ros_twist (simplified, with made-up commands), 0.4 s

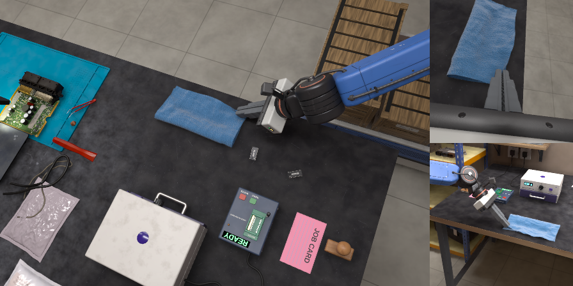R -540 -573 802, -69 1 -72, 1 100 0, 2. Camera -346 -953 1694, -24 28 -93, 92 37 -13

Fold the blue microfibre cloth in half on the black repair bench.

twist: {linear: {x: -0.002, y: 0.020, z: 0.007}, angular: {x: 0.00, y: 0.00, z: 0.00}}
gripper: {position: 0.000}
